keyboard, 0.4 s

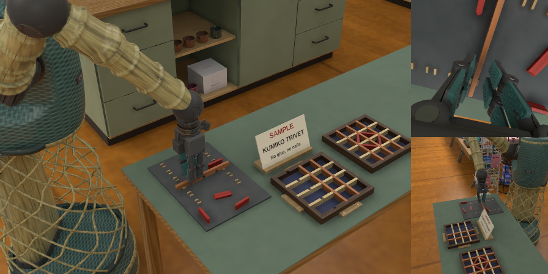R -69 929 1095, 1 100 0, 57 0 -82, 24. Base. Camera 982, -2 59 81, 100 3 0

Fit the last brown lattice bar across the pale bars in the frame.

> d15 f4 w12
